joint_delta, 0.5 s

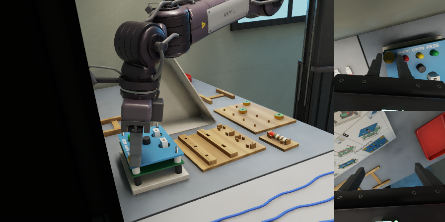R joints 0 -7 -9 106 -22 -108 30, 429 -112 212, 0 0 -100, 0 -100 0, 110. L joints 18 7 46 65 9 -75 -46, 459 535 80, 17 3 -99, 15 -99 0, 32. Torso joints 931. Base. Camera 334 938 322, 13 -93 -36, -99 -10 -9

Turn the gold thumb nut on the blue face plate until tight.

R500500499499500500501500 L582487437416890598875500 B500500500
